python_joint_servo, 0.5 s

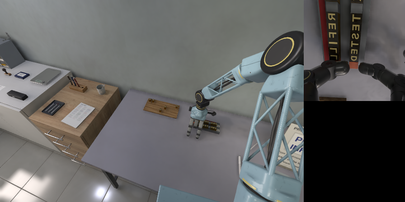R joints 11 48 23 109 -37 30 -138, 681 81 780, 2 0 -100, -100 7 -2, 16, tips 0 -21 158, 30 104 172, 0 18 161, -30 104 171. Torso joints 493. Camera 18 224 1645, 67 17 -72, 25 -97 0
arm.servo_j([0.189, 0.837, 0.409, 1.907, -0.651, 0.518, -2.401])
arm.gripper.move(0.016)
arm.move_thumb(0.000, -0.021, 0.158)
arm.move_index(0.030, 0.104, 0.172)
arm.move_middle(0.000, 0.018, 0.161)
arm.move_ring(-0.030, 0.104, 0.171)
torso.move(0.493)

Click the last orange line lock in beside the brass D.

arm.servo_j([0.211, 0.801, 0.439, 1.913, -0.631, 0.553, -2.418])
arm.gripper.move(0.019)
arm.move_thumb(0.000, -0.024, 0.158)
arm.move_index(0.030, 0.113, 0.166)
arm.move_middle(0.000, 0.018, 0.160)
arm.move_ring(-0.030, 0.113, 0.167)
